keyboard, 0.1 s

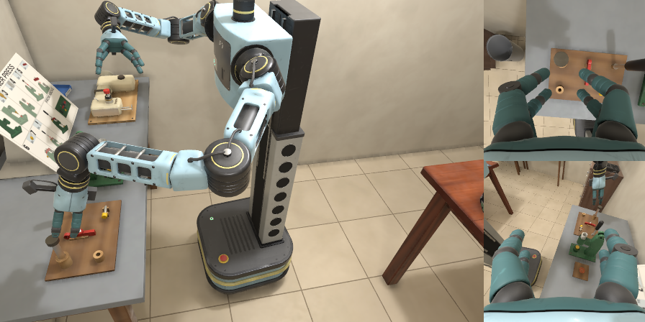R -376 472 981, 33 46 -82, -89 -15 -44, 112, tips 19 -66 131, 19 66 131, -19 66 131, -19 -66 131. L -393 635 475, -36 93 -10, -28 0 96, 41, tips 18 28 131, 19 -29 131, -19 -29 131, -19 29 131. Base. Camera 1574, 3 66 75, 100 -4 0

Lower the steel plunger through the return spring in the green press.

L> a2 f5 s1
